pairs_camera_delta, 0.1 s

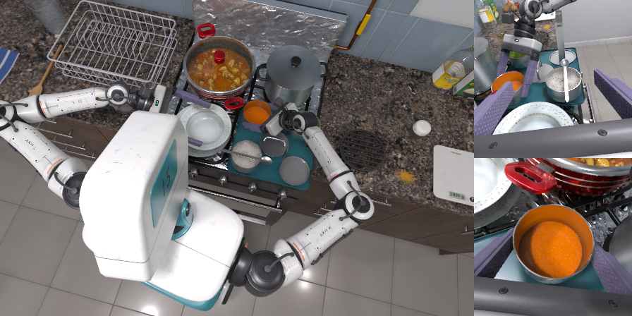R 76 -164 1161, -53 -20 82, 70 -66 29, 109. L -110 -109 959, 89 30 35, -16 92 -37, 128. Base. Camera 1093, 4 -37 -93

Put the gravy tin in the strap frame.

R: position x=+0 y=+0 z=-1 rotation rx=+0.1 ry=+0.1 rz=+0.0 grip=-10 | L: position x=+0 y=+0 z=+0
